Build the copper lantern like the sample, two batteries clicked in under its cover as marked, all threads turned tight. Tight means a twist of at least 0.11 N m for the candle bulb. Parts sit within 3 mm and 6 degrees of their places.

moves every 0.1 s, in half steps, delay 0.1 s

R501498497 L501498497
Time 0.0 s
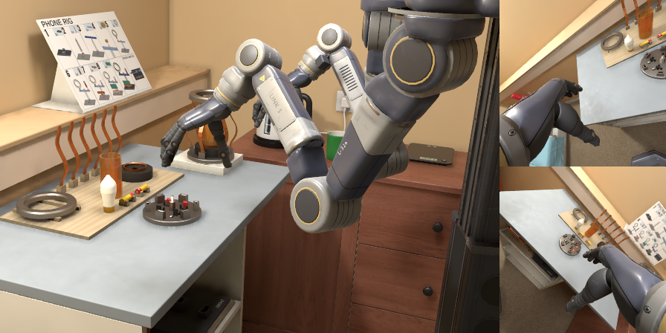C519 R524595616500600500400500508096t515488623i521606624m504606625r487607622l472604602e581603582 L480596541500600500600500492096t515512623i521394624m504394625r487393622l472396602e538595488

R504482499 L501484497
R504458499e495486556 L503460497
R503434501e508470598 L504438499
R501418502497500499500e533444634 L502426499
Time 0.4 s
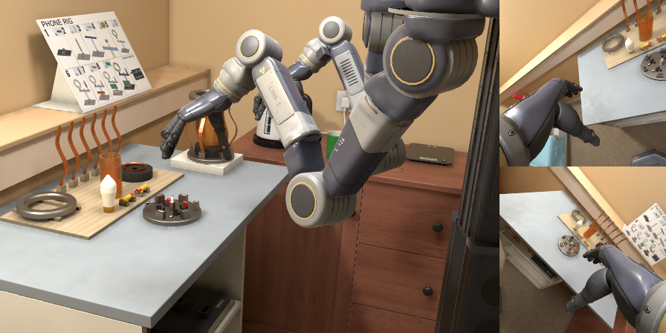C519 R524589617500600500400500508096t515488623i521606624m504606625r487607622l472604602e581602588 L480590541500600500600500492096t515512623i521394624m504394625r487393622l472396602e536594490

R504430501e533438615 L501434497
R504456499e517458566 L503456497
R501482496501500502500e504486520 L503476495
R499504492e502508487
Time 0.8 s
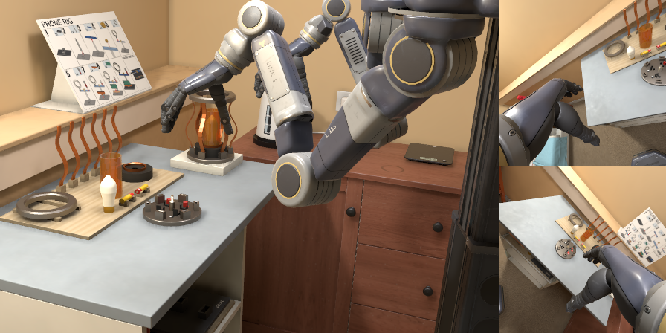C519 R525576618501600499400501508096t515488623i521606624m504606625r487607622l472604602e586591611 L480578541500600500600500492096t515512623i521394624m504394625r487393622l472396602e530588496

R501510489503500501500
R503506495
hold
hold
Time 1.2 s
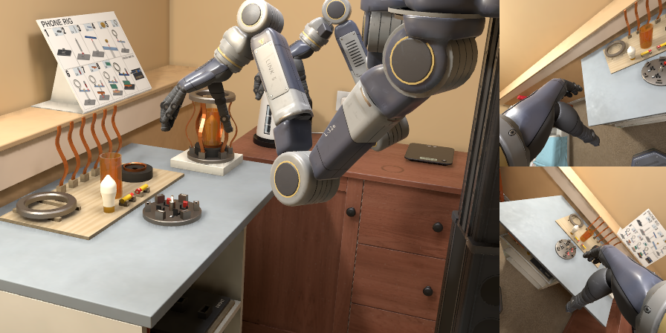C519 R524578616500600500400500508096t515488623i521606624m504606625r487607622l472604602e586593609 L479578541500600500600500492096t515512623i521394624m504394625r487393622l472396602e529587496

hold
hold
R503498495
R504496492 L503498495
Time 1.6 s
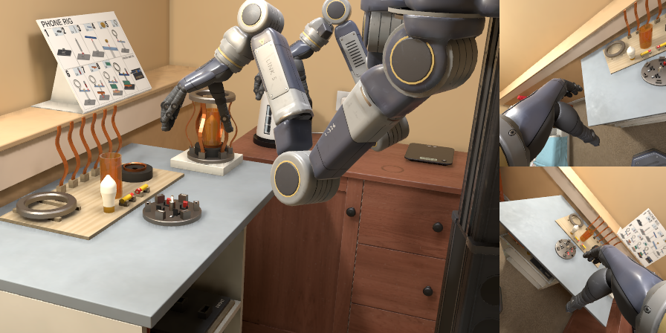C519 R524578617500600500400500508096t515488623i521606624m504606625r487607622l472604602e586593608 L480578541500600500600500492096t515512623i521394624m504394625r487393622l472396602e529587496

hold
L503498497
L503498497
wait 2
R503508497e500510500 L501510497e500510500
